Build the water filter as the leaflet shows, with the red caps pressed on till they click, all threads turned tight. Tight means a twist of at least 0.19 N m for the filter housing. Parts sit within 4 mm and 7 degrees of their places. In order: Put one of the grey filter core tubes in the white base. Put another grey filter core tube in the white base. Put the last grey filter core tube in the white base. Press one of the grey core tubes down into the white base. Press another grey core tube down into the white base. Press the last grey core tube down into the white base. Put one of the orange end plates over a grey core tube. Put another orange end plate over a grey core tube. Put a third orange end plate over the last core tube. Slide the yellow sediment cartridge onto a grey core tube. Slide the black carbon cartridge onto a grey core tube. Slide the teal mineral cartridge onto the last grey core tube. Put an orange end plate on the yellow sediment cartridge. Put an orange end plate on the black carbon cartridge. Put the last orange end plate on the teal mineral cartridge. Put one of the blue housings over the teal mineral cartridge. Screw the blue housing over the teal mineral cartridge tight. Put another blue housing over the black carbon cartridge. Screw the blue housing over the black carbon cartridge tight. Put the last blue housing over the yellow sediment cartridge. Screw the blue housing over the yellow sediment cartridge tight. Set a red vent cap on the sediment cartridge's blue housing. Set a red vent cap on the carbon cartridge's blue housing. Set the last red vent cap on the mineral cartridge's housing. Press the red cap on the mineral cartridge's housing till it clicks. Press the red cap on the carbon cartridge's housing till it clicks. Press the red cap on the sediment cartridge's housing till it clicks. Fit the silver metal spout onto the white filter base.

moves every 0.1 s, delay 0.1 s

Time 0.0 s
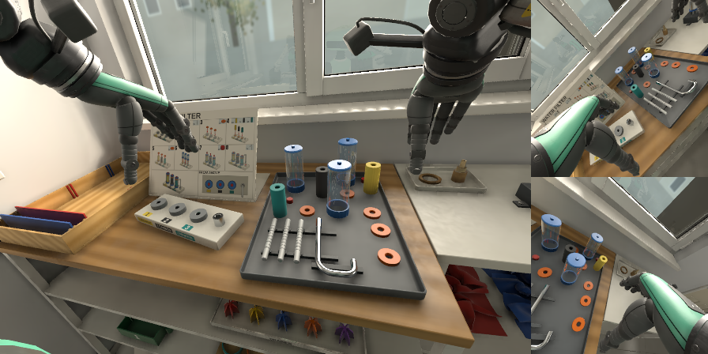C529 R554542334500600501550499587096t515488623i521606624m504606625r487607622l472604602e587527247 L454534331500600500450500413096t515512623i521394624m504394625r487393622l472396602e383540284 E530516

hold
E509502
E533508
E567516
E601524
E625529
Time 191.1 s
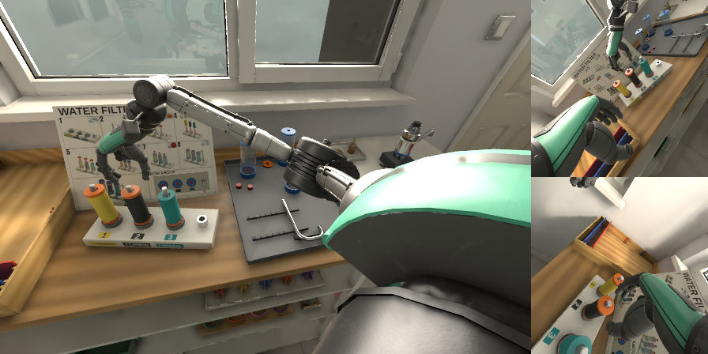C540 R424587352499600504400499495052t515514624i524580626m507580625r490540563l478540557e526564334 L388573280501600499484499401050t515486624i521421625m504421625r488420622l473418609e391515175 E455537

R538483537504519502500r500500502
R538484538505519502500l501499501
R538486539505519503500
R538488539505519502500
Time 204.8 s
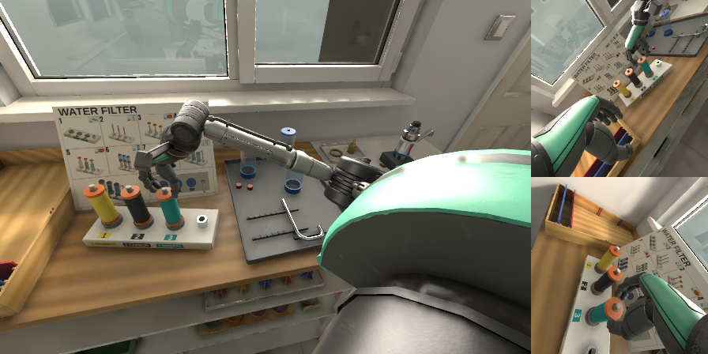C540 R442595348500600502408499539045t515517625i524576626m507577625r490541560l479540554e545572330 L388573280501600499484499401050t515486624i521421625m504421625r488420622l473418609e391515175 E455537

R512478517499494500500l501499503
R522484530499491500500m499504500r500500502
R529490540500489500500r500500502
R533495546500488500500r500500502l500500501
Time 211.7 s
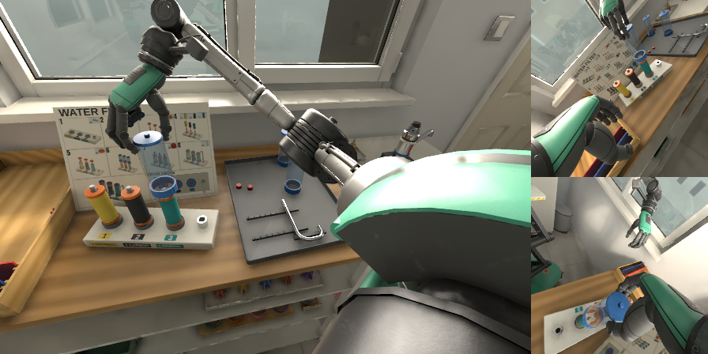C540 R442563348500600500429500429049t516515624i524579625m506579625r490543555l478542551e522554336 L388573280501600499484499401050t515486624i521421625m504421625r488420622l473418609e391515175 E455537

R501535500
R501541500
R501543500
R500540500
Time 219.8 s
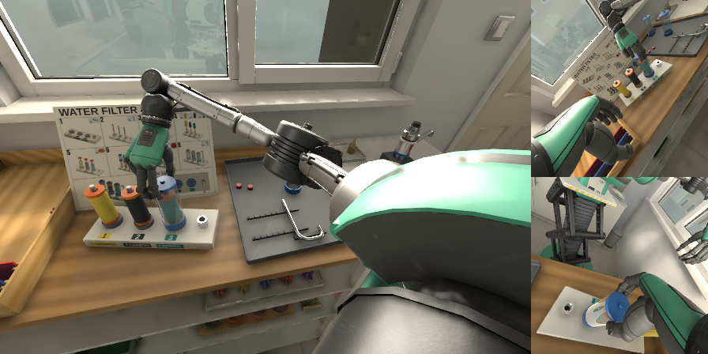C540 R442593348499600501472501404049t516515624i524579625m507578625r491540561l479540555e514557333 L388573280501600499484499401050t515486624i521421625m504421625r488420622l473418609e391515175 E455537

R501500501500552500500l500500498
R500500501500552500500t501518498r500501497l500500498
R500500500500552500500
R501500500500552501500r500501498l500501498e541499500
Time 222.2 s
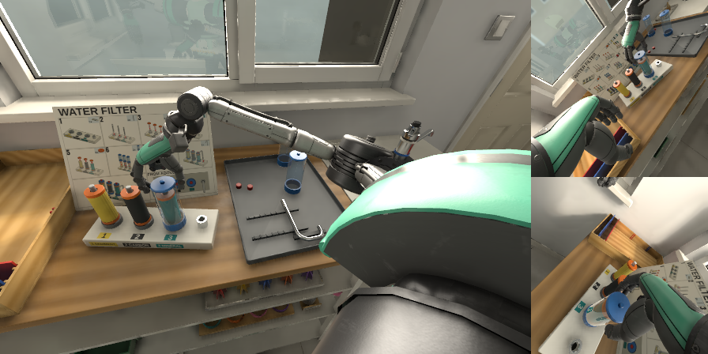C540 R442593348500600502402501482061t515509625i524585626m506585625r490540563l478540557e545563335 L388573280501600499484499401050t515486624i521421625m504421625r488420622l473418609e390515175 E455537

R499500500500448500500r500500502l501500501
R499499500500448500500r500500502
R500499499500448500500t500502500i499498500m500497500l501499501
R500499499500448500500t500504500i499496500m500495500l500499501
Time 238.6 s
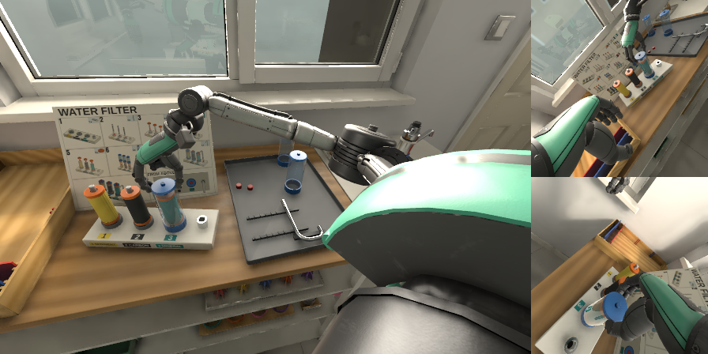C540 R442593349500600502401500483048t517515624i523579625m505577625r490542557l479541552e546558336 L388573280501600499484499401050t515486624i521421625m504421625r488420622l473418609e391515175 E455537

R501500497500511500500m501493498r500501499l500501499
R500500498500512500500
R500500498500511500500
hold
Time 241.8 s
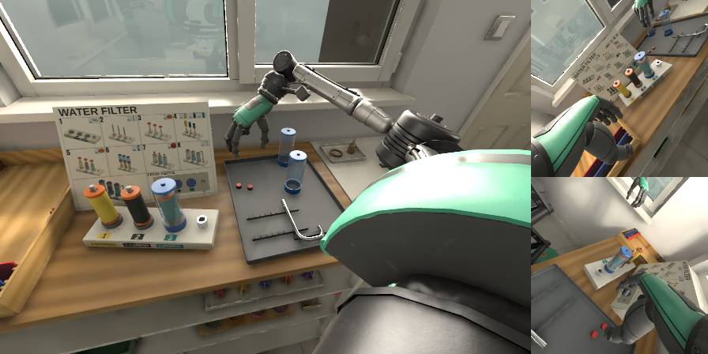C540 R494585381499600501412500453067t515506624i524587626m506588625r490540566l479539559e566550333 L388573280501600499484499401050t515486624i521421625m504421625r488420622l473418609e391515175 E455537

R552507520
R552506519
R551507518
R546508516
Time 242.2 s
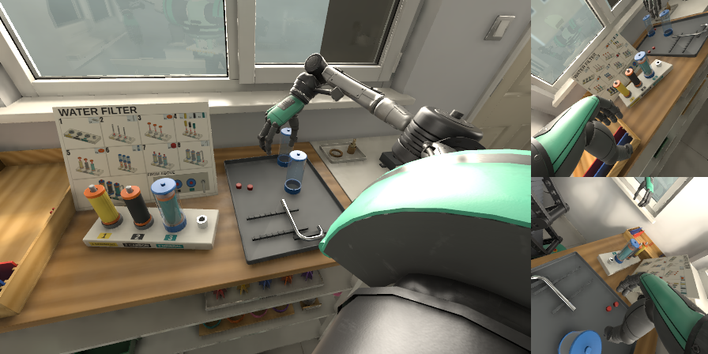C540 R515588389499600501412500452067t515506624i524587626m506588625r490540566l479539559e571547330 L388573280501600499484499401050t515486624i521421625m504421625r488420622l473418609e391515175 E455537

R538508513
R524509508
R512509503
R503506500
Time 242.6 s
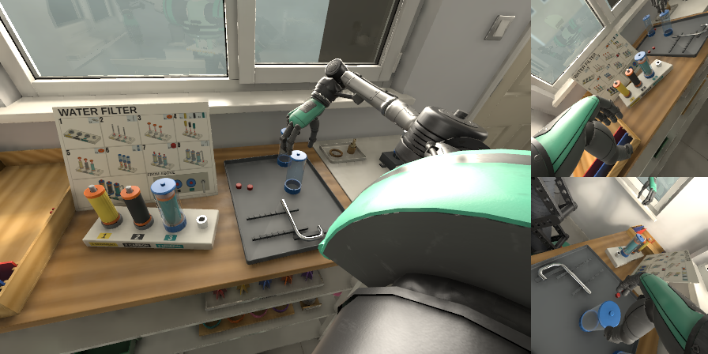C540 R529591394499600501412500452067t515506624i524587626m506588625r490540566l479539559e572547330 L388573280501600499484499401050t515486624i521421625m504421625r488420622l473418609e390515175 E455537

hold
hold
hold
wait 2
R500511503500499501500
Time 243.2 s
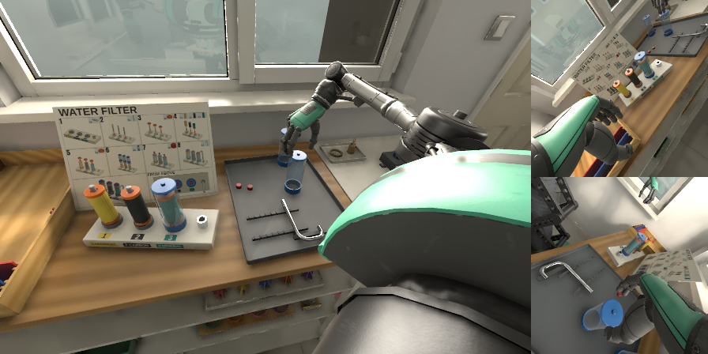C540 R529593394500600501412500452067t515506624i524587626m506588625r490540566l479539559e572547330 L388573280501600499484499401050t515486624i521421625m504421625r488420622l473418609e391515175 E455537

R499521506
R499524505
R500518502
R501510500
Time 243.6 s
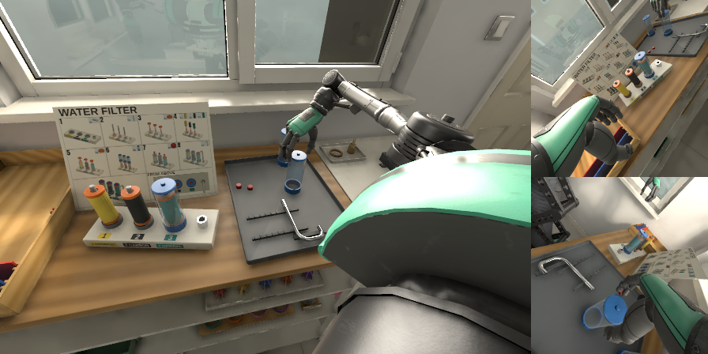C540 R529599396499600501413499451067t515506624i524587626m506588625r490540566l479539559e569550331 L388573280501600499484499401050t515486624i521421625m504421625r488420622l473418609e391515175 E455537

hold
hold
Rt500504500i500498500m500497500
Rt500509500i500493500m500492500
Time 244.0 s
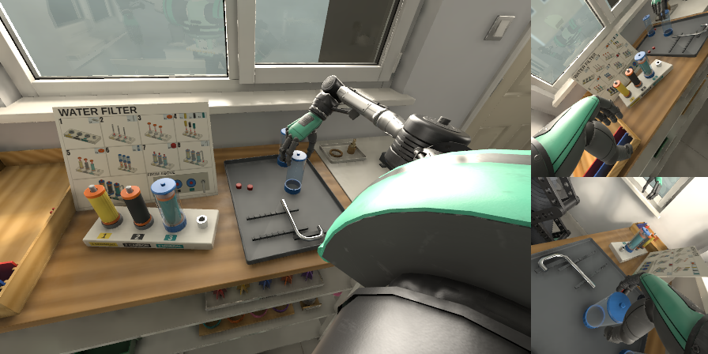C540 R529602396499600501413499451067t515506624i524587626m506588625r490540566l479539559e569550331 L388573280501600499484499401050t515486624i521421625m504421625r488420622l473418609e391515175 E455537

Rt500512500i500489500m500489500
Rt500503500i500499500m500499500
Rt500507499i500498499m500497499r500500499l500500499
Rt501514498i499496499m500494498r500500497l500500497
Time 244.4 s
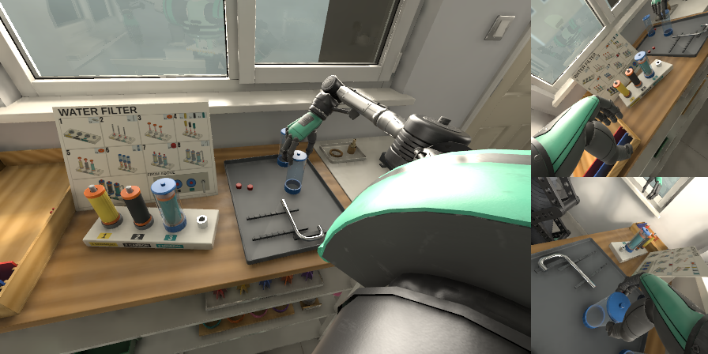C540 R529602396499600501413500451053t515513624i524581626m506581626r490540566l479539559e569550331 L388573280501600499484499401050t515486624i521421625m504421625r488420622l473418609e391515175 E455537

Rt501517498i499492499m500491498
Rt501515498r500500497l501500497
Rt501517497i499490499m500490498r500500497l501501498
Rl501501498
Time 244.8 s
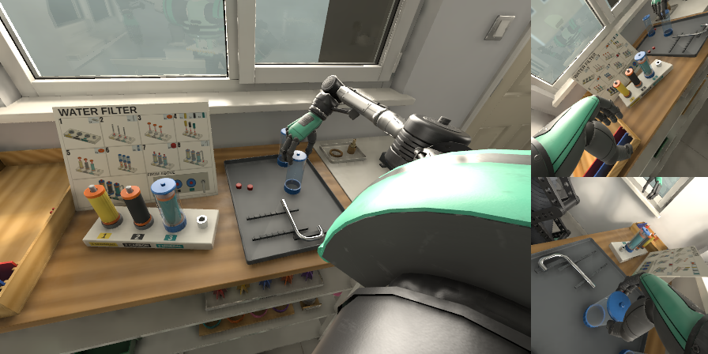C540 R529602396499600501413500451050t515516624i524581625m506580625r491540562l479539556e569550331 L388573280501600499484499401050t515486624i521421625m504421625r488420622l473418609e391515175 E455537

Rr500500497l500500498
R500498500
R500492499t500517497i499491499r499501497l500500498
R498484499
R489477498
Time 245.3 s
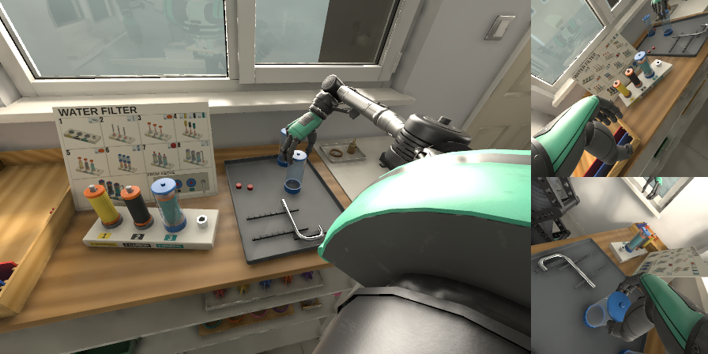C540 R529601396499600501413500451049t515516624i524580625m506580625r490540559l479540553e569550331 L388573280501600499484499401050t515486624i521421625m504421625r488420622l473418609e391515175 E455537

R478474496r500501499l500501499
R464473494
R455474494
R450475494r500501499l500501499e480498509
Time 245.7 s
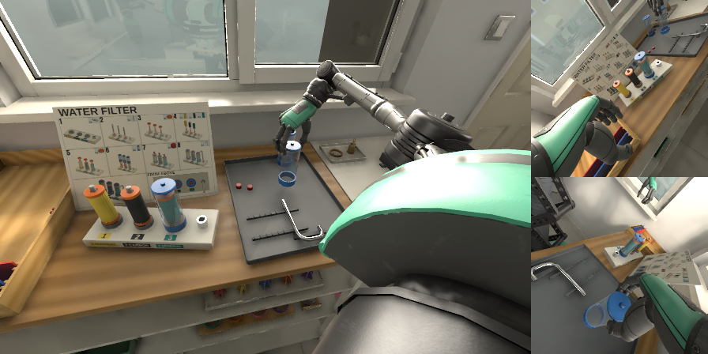C540 R521591394499600501413500451049t515516624i524580625m506580625r490541557l478541552e568549332 L388573280500600499484499401050t515486624i521421625m504421625r488420622l473418609e390515175 E455537

R449477494
R448478493
R448479492
R449479490
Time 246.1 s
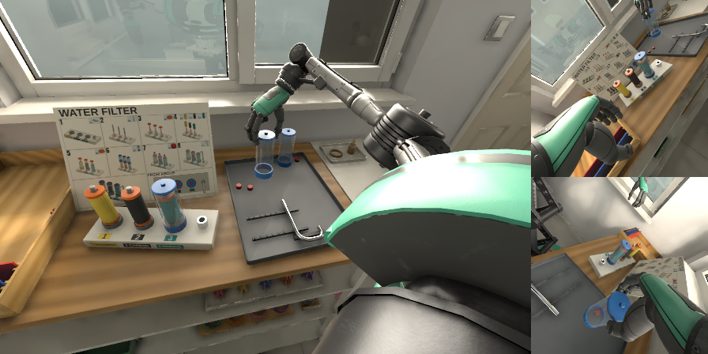C540 R500582392499600501413500451049t515516624i524580625m506580625r490542556l478542551e559549335 L387574280500600499484499401050t515486624i521421625m504421625r488420622l473418609e391515175 E455537

R450479488500499500500
R450478486500496500500
R450478483500492500500
R451478480500489501500
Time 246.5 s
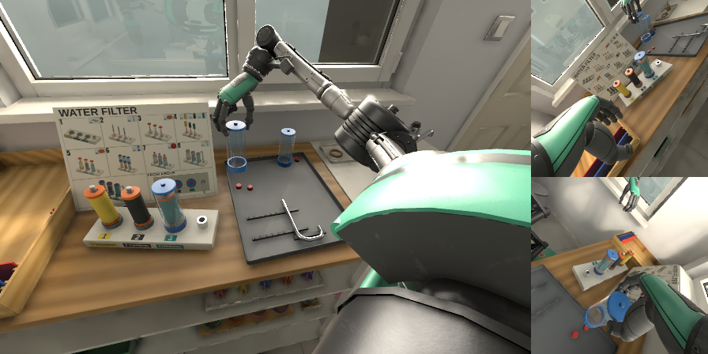C540 R479573387499600501414500449049t515516624i524580625m506580625r490542556l478542551e545548338 L387574280500600499484499401050t515486624i521421625m504421625r488420622l473418609e391515175 E455537

R453478478500489501500e463487501
R454478476500489500500
R456478473501489500500
R457478470501489500500
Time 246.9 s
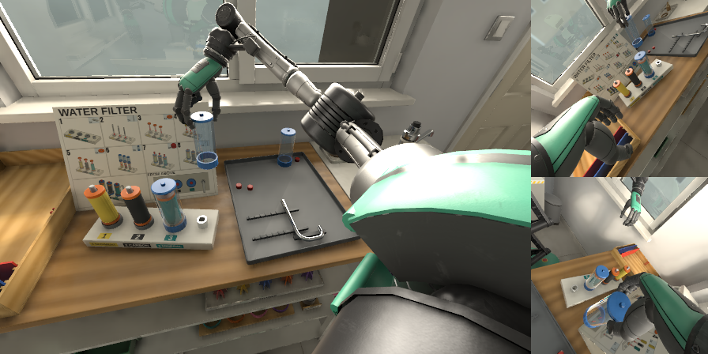C540 R459564378499600500423499437049t515516624i524580625m506580625r490542556l478542551e529543339 L388573280501600499484499401050t515486624i521421625m504421625r488420622l473418609e391515175 E455537

R458478469500490500500
R458479467500490500500
R459481466500489500500
R458485465500489500500
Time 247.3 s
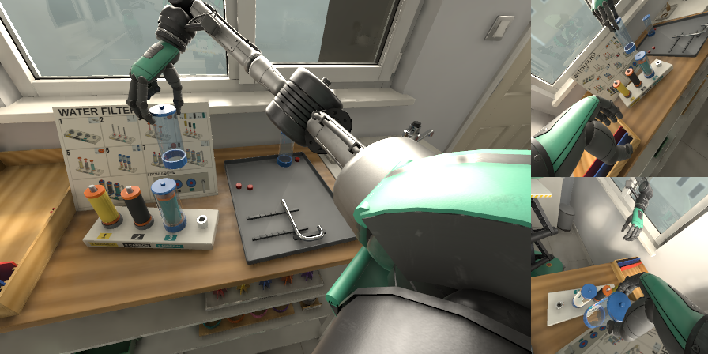C540 R442555366499600501433500426049t515516624i524580625m506580625r490542556l478542551e513537336 L388573280501600499484499401050t515486624i521421625m504421625r488420622l473418609e391515175 E455537

R459490465500489501500
R464501469500490501500
R471511475500492500500
R483518485500495500500
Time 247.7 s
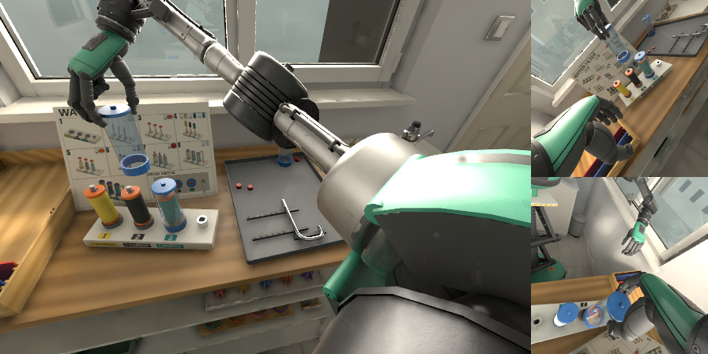C540 R425552352499600501445500416049t515516624i524580625m506580625r490542556l478542551e498532328 L388573280501600499484499401050t515486624i521421625m504421625r488420622l473418609e391515175 E455537

R493519493500497500500
R500513499
R501505500
hold
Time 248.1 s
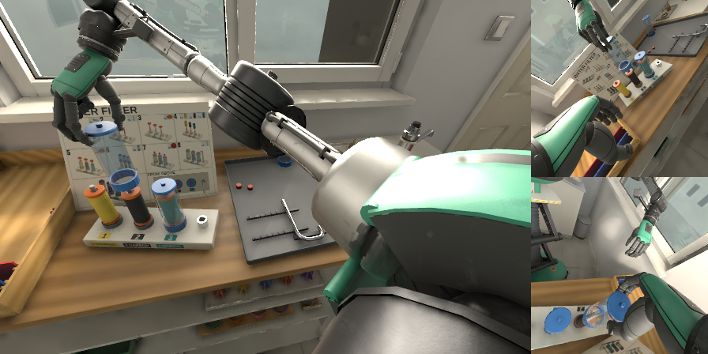C540 R421559348499600501450500413049t515516624i524580625m506580625r490542556l478542551e495535326 L388573280501600499484499401050t515486624i521421625m504421625r488420622l473418609e391515175 E455537

hold
R500499500500499500500
hold
R500504500
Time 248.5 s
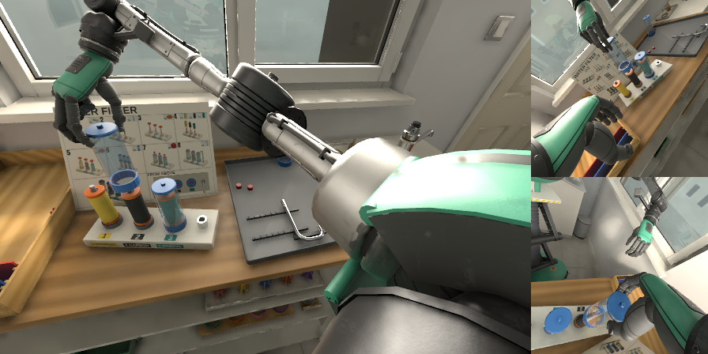C540 R421559348499600501450500413049t515516624i524580625m506580625r490542556l478542551e495535326 L388573280501600499484499401050t515486624i521421625m504421625r488420622l473418609e391515175 E455537

R500512499e506506504
R501520499
R501525500
R500532500
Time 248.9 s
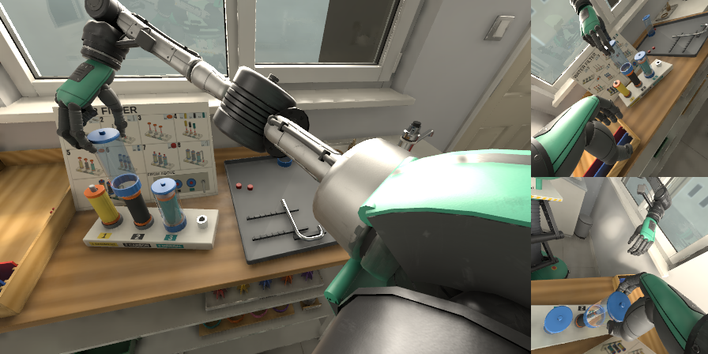C540 R421563348499600501451500413049t515516624i524580625m506580625r490542556l478542551e496537327 L388573280501600499484499401050t515486624i521421625m504421625r488420622l473418609e391515175 E455537

R500538500
R501543500
R501543500
R500537500
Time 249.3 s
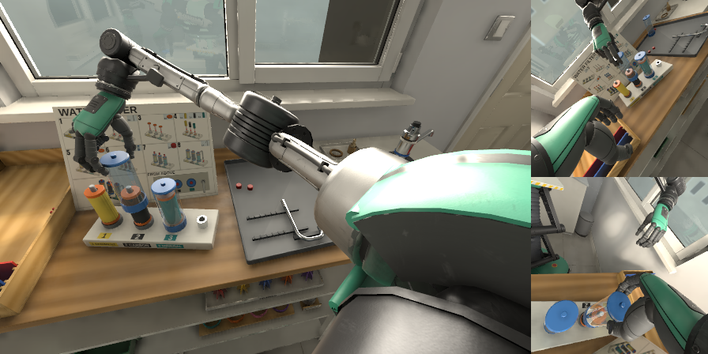C540 R421578348499600501451500413049t515516624i524580625m506580625r490542556l478542551e499546328 L388573280501600499484499401050t515486624i521421625m504421625r488420622l473418609e391515175 E455537

R500526500
R500516500501500500500
R500512500
R500508500
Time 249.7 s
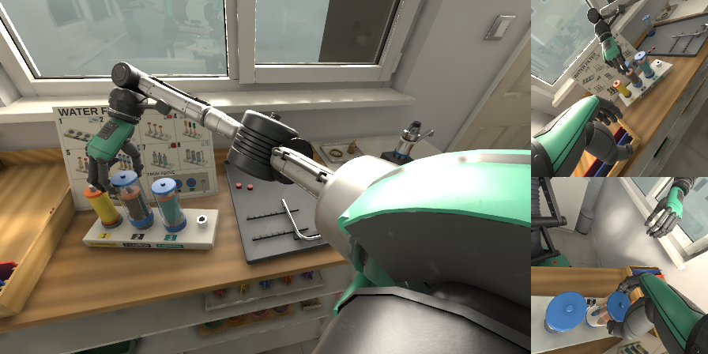C540 R421591348499600501451501413049t515516624i524580625m506580625r490542556l478542551e500551328 L388573280501600499484499401050t515486624i521421625m504421625r488420622l473418609e391515175 E455537

hold
R500500500
hold
hold
R500501500500520500500
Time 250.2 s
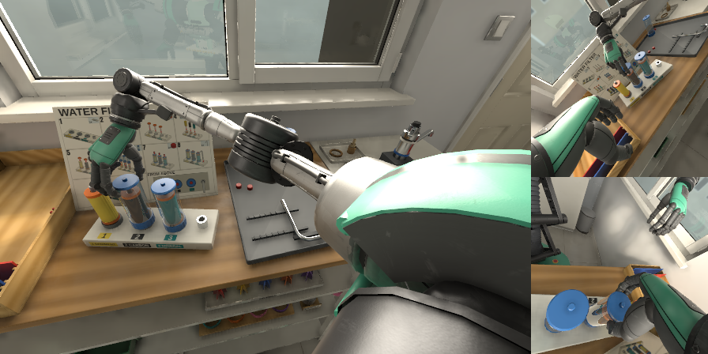C540 R421593348499600501451501413049t515516624i524580625m506580625r490542556l478542551e500552328 L388573280501600499484499401050t515486624i521421625m504421625r488420622l473418609e391515175 E455537

R500501500499541500500e548521518
R501501500499552501500
R501501500499553501500
R500501500500554500500
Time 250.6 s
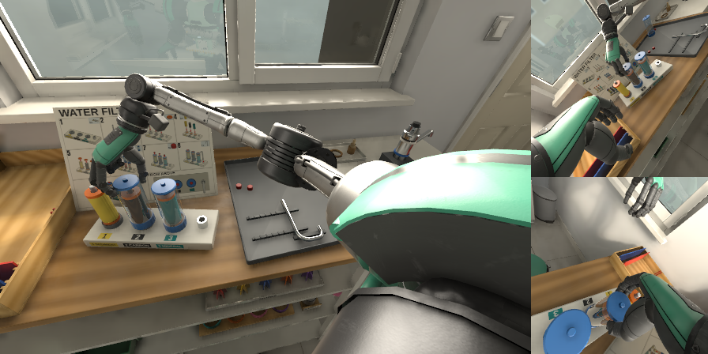C540 R420593348500600501418500443049t515516624i524580625m506579625r490542556l478542551e514559333 L387573281501600499484499401050t515486624i521421625m504421625r488420622l473418609e390515175 E455537

R500501500500554500500
R500501500500554501500
R500501500500554501500
R499501500500554500500
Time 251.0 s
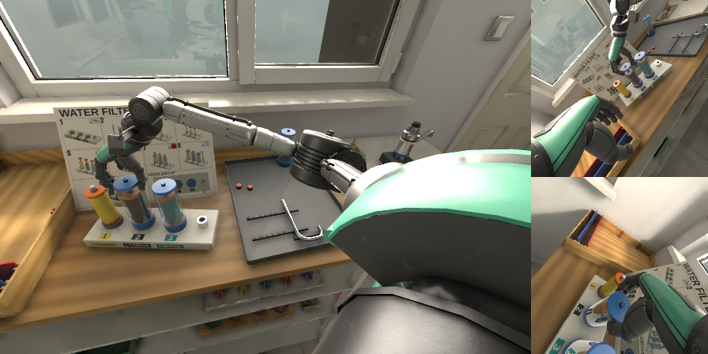C540 R421593348499600501401499515049t515516624i524580625m506580625r490542556l478542551e527561335 L387574281501600499484499401050t515486624i521421625m504421625r488420622l473418609e391515175 E455537

R499501500500554500500
R499501500500554500500t502518497m500491499r500501500e470501494
R499501500500554500500t502514498i499494500m500493499
R499501500500554500500t501505500i500498500m500497500
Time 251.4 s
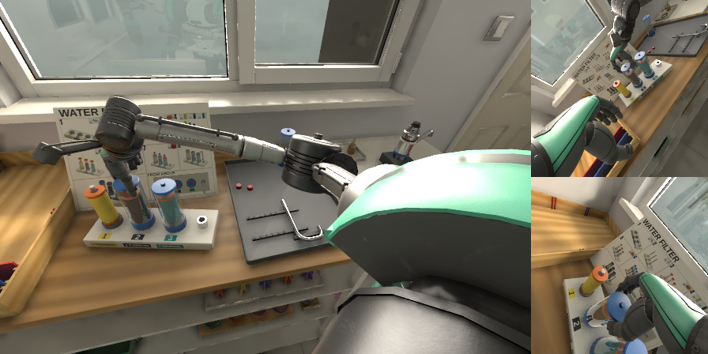C540 R420593348499600500438499579049t514516624i524579625m506580625r490542556l478542551e521562333 L387573281500600499484499401050t515486624i521421625m504421625r488420622l473418609e390515175 E455537

R499501500500549499500t500499500i500501500m500501500r500499500
R499501500500515499500t500499500i500501500
R500501500500473499500t501499500i500502500m500502500e521497509
R501501501500448499500t501498500i500503500m500502500
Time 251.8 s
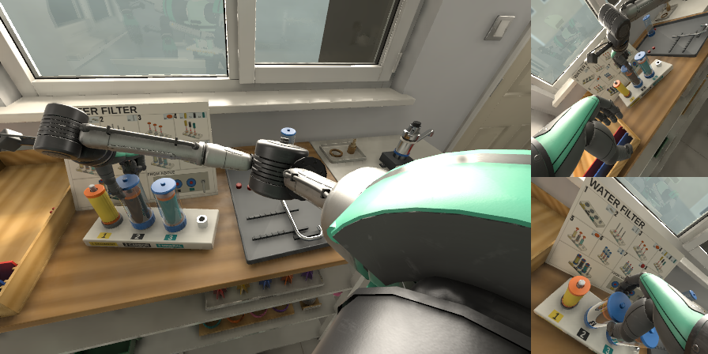C540 R420593348498600501490499599053t514513624i524580625m506581625r490542556l478542551e508563329 L388573280501600499484499401050t515486624i521421625m504421625r488420622l473418609e391515175 E455537

R502499501500442500500t500497500i500504500m500504500
R502499501499442500500t499497500m500502500
R500499501499442500500t499498500i500501500
R499499501500443500500r500499502l500499501
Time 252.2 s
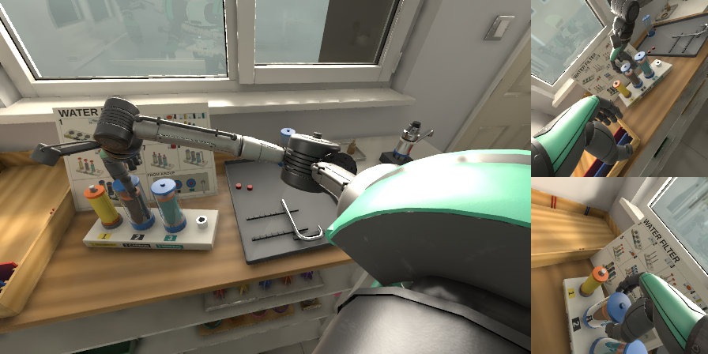C540 R420593348500600501424499565059t515510624i524584625m506584625r490542556l478542551e523562334 L387573280500600499484499401050t515486624i521421625m504421625r488420622l473418609e390515175 E455537

R499498500500443501500t500499500r500499506l501498505
R500498500499444501500r500499506l500499504
R499498500499444501500m500501500r500499503l500499503
R499498500499444501500r500500502l500500502
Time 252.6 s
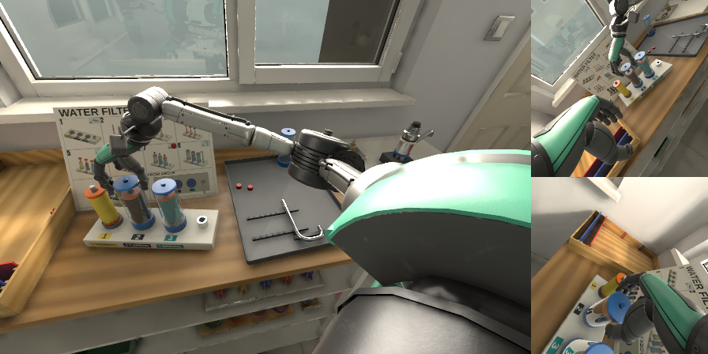C540 R420594348501600501400501491060t514509624i524584625m506584625r490541561l478540555e525561335 L387573280501600499484499401050t515486624i521421625m504421625r488420622l473418609e391515175 E455537

R499499500499443501500t500502500i500499500m500499500r500500504l501499504
R499499499499452501500t500506500i500495500m500495500
R499499499500466500500
R500499500501477500500t500505500i500495500m500495500l500500501
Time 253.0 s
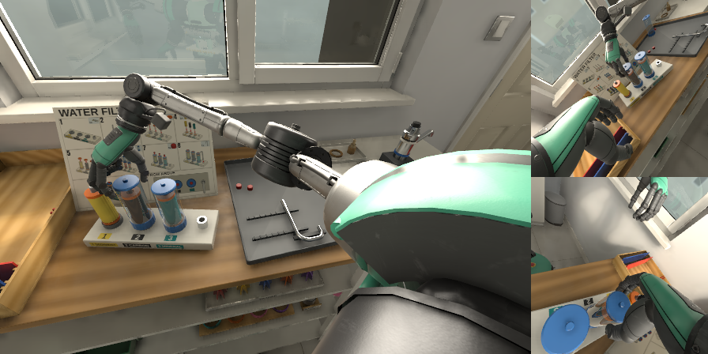C540 R420593348499600500434499425057t515511624i524583625m506583625r490540565l479539559e507556330 L388574280501600499484499401050t515486624i521421625m504421625r488420622l473418609e391515175 E455537

R500499500501480500500t500503500i500499500m500499500
R500499500501480500500t500509499i499497500m500497499r500500498l500500499
R500499500501482499500t500515498i499493499m500494498r500500497l501500497
R500499500500496499500t500517498i499492499m500493498
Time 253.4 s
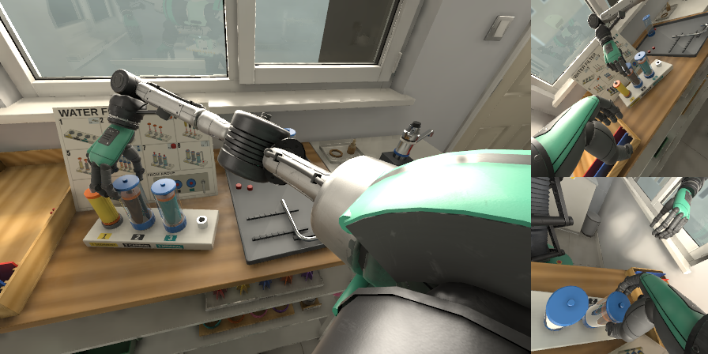C540 R420593348499600500460500408052t516513624i524580625m506580625r490541565l479539559e494549325 L387573280500600499484499401050t515486624i521421625m504421625r488420622l473418609e390515175 E455537

R500499500500511500500t500518498i499490499m500491499r500500497l501501497
R501499500500519501500t500518497m500492499r499500497
R501499500500520500500l500500498e534516518
R500499500500521500500i499491499r500500497l500500498
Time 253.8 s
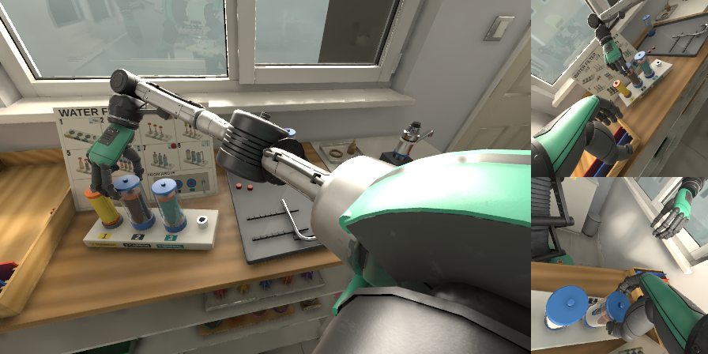C540 R420593348499600500454500411049t515514624i524579625m506578625r490541561l479540555e497551326 L387573280501600499484499401050t515486624i521421625m504421625r488420622l473418609e391515175 E455537

R500500500500526500500
R500499500500540500500t502517498r500501497l500501498
R501499500500551500500
R501500500500556501500t502516498i499492499m500494499l500501498
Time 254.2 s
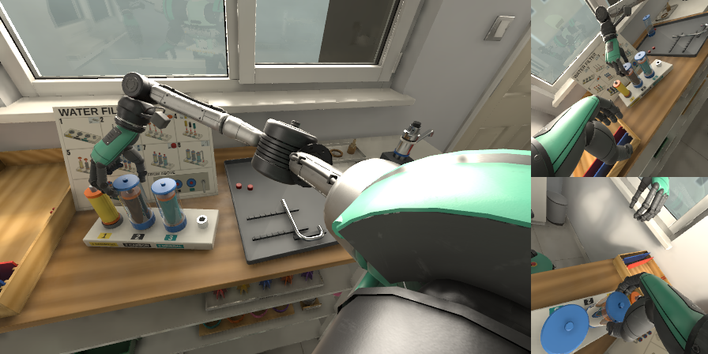C540 R420593348500600501423501436049t515514624i524579625m506578625r490541559l479540553e512557332 L388573280501600499484499401050t515486624i521421625m504421625r488420622l473418609e391515175 E455537

R500500499500555501500t501515498i499493499r500501498
R500500499500555500500t501514498l500501499e521509501
R499500499499555500500r500501499
R499500499499557500500r499501499
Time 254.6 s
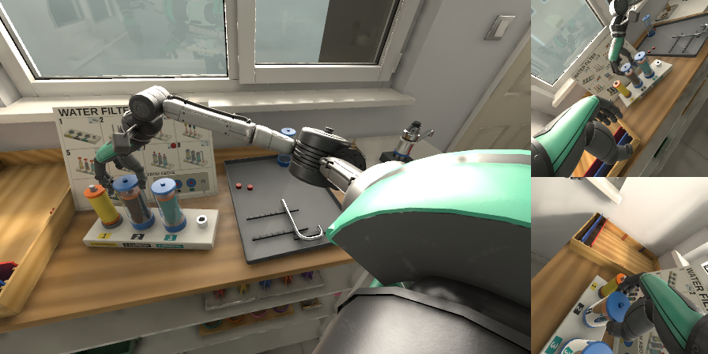C540 R420593348500600501400500508050t515514624i524579625m506578625r490542556l478541551e526561335 L388573280501600499484499401050t515486624i521421625m504421625r488420622l473418609e390515175 E455537

R499500499500558500500t502514498
R499500499500559500500
R499500499500559500500t502510499i499496500m500496499e460499489
R499500500500558499500t501503500i500499500m500499500
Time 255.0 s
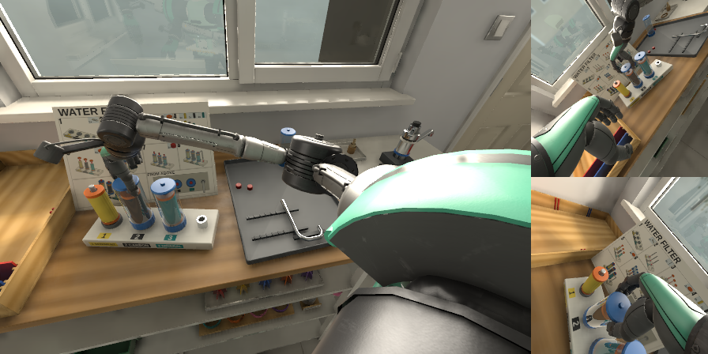C540 R420593348498600500437499578050t514514624i524578625m506578625r489543556l478542551e521564333 L388573280500600499484499401050t515486624i521421625m504421625r488420622l473418609e390515175 E455537

R499499499500548499500t501500500i500501500m500501500
R499500499500509499500t501499500i500502500m500502500e491497498
R499500500500469498500t501499500i500503500m500502500
R502500501500447498500t500498500i500503500m500502500
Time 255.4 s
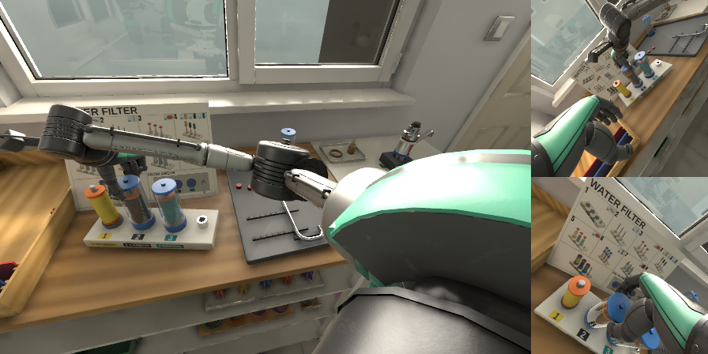C540 R420593348498600501487499599053t514512624i524579625m506580625r489543556l478542551e509563329 L388574281501600499484499401050t515486624i521421625m504421625r488420622l473418609e391515175 E455537

R503500500500442499500t500496500i500504500m500505500r500499502l500500501
R502499500500441500500t500497500m500504500r500499504l500499504
R500499499499442500500t501499500r501497505l501497504
R499499500499443500500r500499506l501498505e512493504
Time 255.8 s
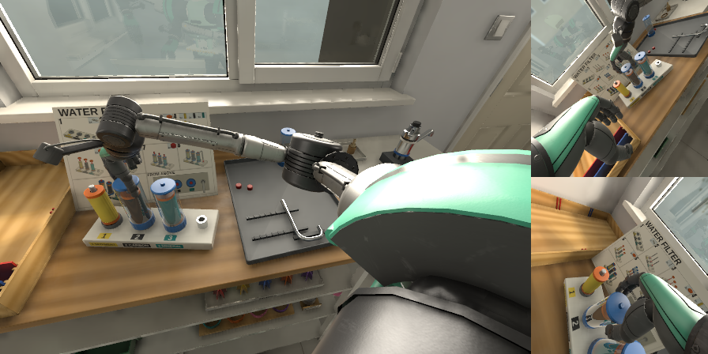C540 R420593348500600501421499562061t514508624i524584625m506584625r490542558l478541552e524562334 L387573280500600499484499401050t515486624i521421625m504421625r488420622l473418609e390515175 E455537

R499499500499444500500r500500504l500500503
R500499501499444501500r500501503l500500503
R500500500499444501500r500500502
R499499500499444501500r500500502
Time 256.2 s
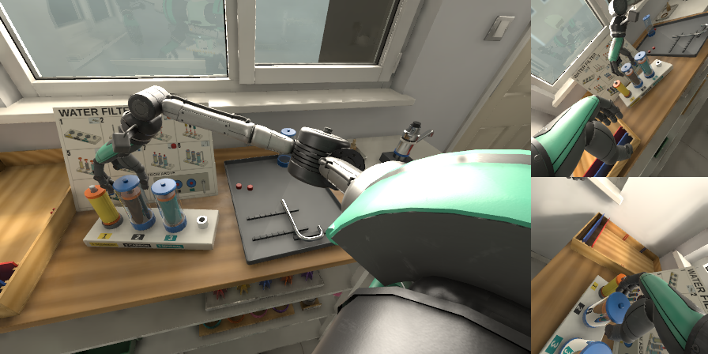C540 R420593348500600501401500487061t515509624i524584625m506585625r490541563l478540557e524560335 L387573280501600499484499401050t515486624i521421625m504421625r488420622l473418609e391515175 E455537

R498498499500444500500t500502500i500498500m500498500r500500502l501500501
R499499499500455500500t500505500i500495500m500495500l501500501
R500499499500469500500t500505500m500495500
R501500499500477500500t500505500i500495500m500495500
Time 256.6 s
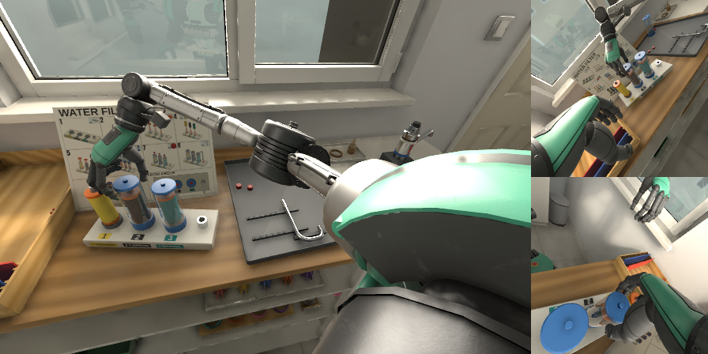C540 R420593348499600500435500424057t515510624i524582625m506583625r490541566l479539559e506555330 L388574280501600499484499401050t515486624i521421625m504421625r488420622l473418609e391515175 E455537

R501499500501479500500t500501500i500499500m500499500
R499499500501480500500t500506500i499497500m500498500r500500499l500500499
R500499500501483500500t500513499i499494500m500495499r500500497l500500498
R500499500500490500500t500517498i499491499m500492498l501500497
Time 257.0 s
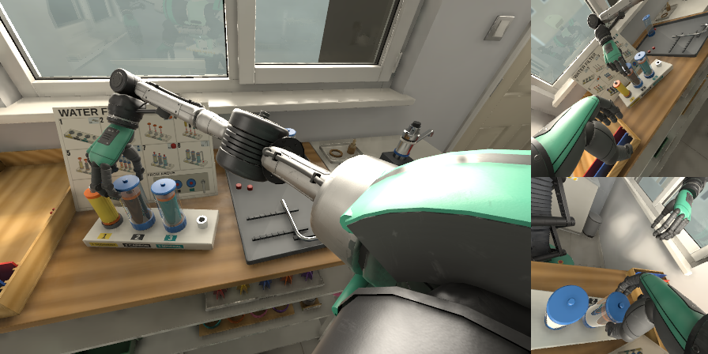C540 R420593348499600500461500408052t516513625i524580625m506580626r490541566l479539559e493548324 L387573280500600499484499401050t515486624i521421625m504421625r488420622l473418609e390515175 E455537

Rr500500497
Rt499518497i499490499m500491498r500500497l501501497
hold
R500500500500502500500r500500497l500500498
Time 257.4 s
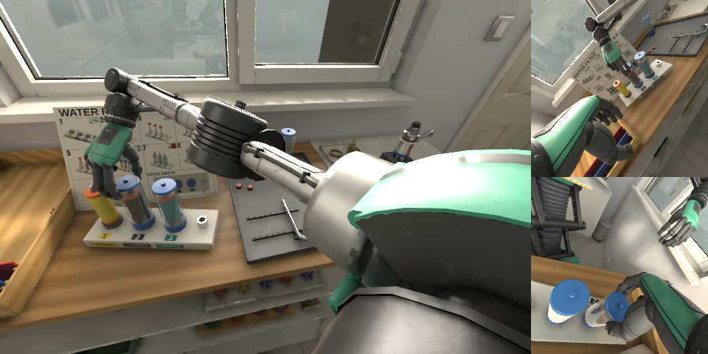C540 R420593348499600500470500405050t516514625i524579626m506578625r490541562l479539556e487543319 L388573280501600499484499401050t515486624i521421625m504421625r488420622l473418609e391515175 E455537

R500500500500509499500l500500498
R501500500501515500500r500501497l500500498
R501500500501519500500
R501500500500520500500t501517497m500492498r500501498l500501498e533516518
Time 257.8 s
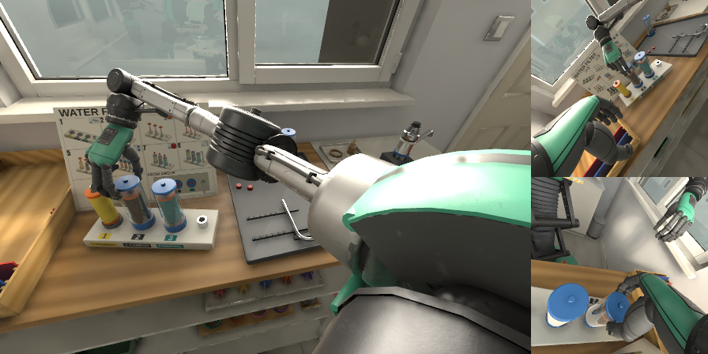C540 R420593348500600501460501409049t515514624i524579626m506578625r490541559l479540553e494549325 L388573280501600499484499401050t515486624i521421625m504421625r488420622l473418609e391515175 E455537

R500500500500520500500t502516498r500501498
R500500500500525500500i499491499
R501500500500539500500t502515498i499492499m500493499r499501499l500501499
R501500500500551500500r499501499
